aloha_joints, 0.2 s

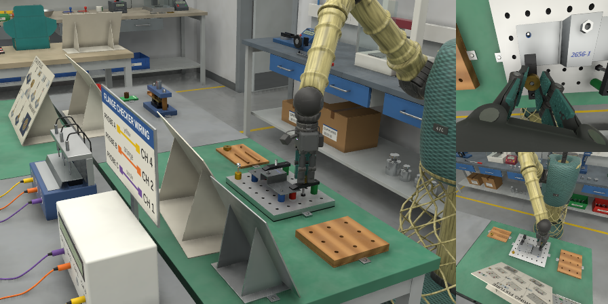R joints 135 4 27 94 152 49 61, 775 -24 92, -1 2 -100, -41 -91 -1, 25. Torso joints 570. Camera 1745 1141 753, -48 -80 -37, -86 51 1
[2.358, 0.077, 0.471, 1.645, 2.654, 0.852, 1.060, 0.22, 0.570]

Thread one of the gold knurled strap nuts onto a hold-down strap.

[2.389, -0.009, 0.380, 1.644, 2.811, 0.817, 1.419, 0.00, 0.570]
